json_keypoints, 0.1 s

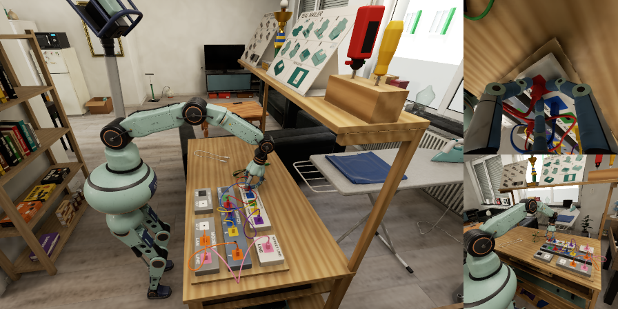R 586 -115 881, -26 2 -96, 36 -92 -12, 30, tips 0 -24 146, 15 9 143, -25 12 147. Base. Camera 358 -978 1580, 13 86 -50, 99 -15 0
{"arm": {"points": [618.0, -117.5, 996.6, 577.3, -91.6, 883.9, 595.5, -137.8, 877.9], "thumb": [0.0, -23.5, 146.1], "index": [14.8, 9.2, 143.5], "middle": [-25.4, 12.1, 146.8]}, "base": [0.0, 0.0, 0.000]}

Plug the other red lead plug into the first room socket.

{"arm": {"points": [619.0, -117.9, 1003.6, 576.0, -86.5, 891.7, 598.6, -143.7, 884.1], "thumb": [0.0, -23.2, 146.1], "index": [30.8, 19.2, 149.5], "middle": [-25.4, 12.1, 147.8]}, "base": [0.1, -0.1, 0.000]}
